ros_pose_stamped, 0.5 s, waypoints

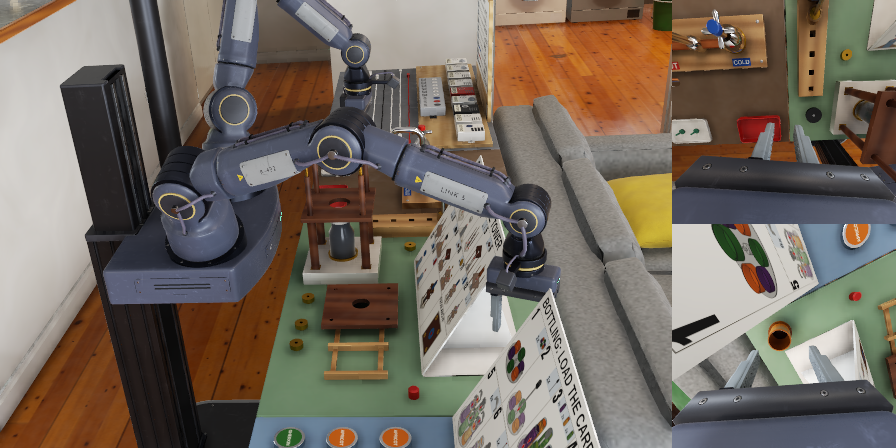R 651 -381 148, -1 0 -100, -93 36 1, 70. L 352 333 223, -1 0 -100, -14 -99 0, 27. Base. Camera 474 -1479 933, -10 88 -46, 99 7 -7
right_pose: {position: {x: 0.6509, y: -0.3805, z: 0.1481}, orientation: {x: 0.565, y: -0.825, z: -0.003, w: 0.003}}
right_gripper: {position: 0.0697}
left_pose: {position: {x: 0.3522, y: 0.3332, z: 0.2226}, orientation: {x: 0.998, y: -0.070, z: -0.002, w: 0.000}}
left_gripper: {position: 0.0271}
base: {forward: 0.0000, left: 0.0000, turn_left: 0.000}

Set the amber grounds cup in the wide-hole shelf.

right_pose: {position: {x: 0.6605, y: -0.3784, z: 0.0881}, orientation: {x: 0.553, y: -0.833, z: 0.001, w: -0.001}}
left_pose: {position: {x: 0.3522, y: 0.3333, z: 0.2226}, orientation: {x: 0.998, y: -0.070, z: -0.003, w: 0.001}}
base: {forward: 0.0000, left: 0.0002, turn_left: 0.000}
